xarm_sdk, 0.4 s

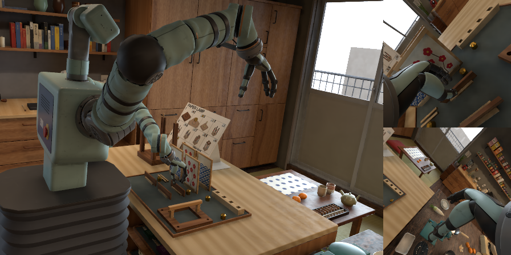R 380 -409 525, 0 0 -100, 100 0 0, 81, tips 13 -10 103, 18 89 104, 3 89 105. L 452 60 55, 0 0 -100, -100 0 0, 21, tips 13 -23 104, 18 -57 106, 4 -56 105. Base. Camera -251 -1069 664, 53 80 -27, 84 -53 8
right.set_servo_cartesian([379.6, -408.7, 525.0, 179.8, -0.1, 89.8])
right.set_gripper_position(850)
right.move_thumb(12.6, -10.3, 103.3)
right.move_index(17.8, 89.0, 104.3)
right.move_middle(3.4, 89.5, 105.3)
left.set_servo_cartesian([451.7, 60.4, 55.3, 180.0, 0.1, -90.1])
left.set_gripper_position(224)
left.move_thumb(12.9, -22.5, 104.5)
left.move_index(18.3, -56.5, 105.7)
left.move_middle(3.7, -56.1, 104.7)
base.move(0.0, 0.0, 0.0)

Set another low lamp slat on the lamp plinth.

right.set_servo_cartesian([379.6, -408.5, 525.0, 179.8, -0.1, 89.8])
left.set_servo_cartesian([452.0, 61.0, 49.0, 180.0, 0.1, -90.1])
left.set_gripper_position(222)
left.move_thumb(13.1, -22.9, 104.4)
left.move_middle(3.7, -55.8, 104.9)
base.move(-0.2, 0.0, 0.0)
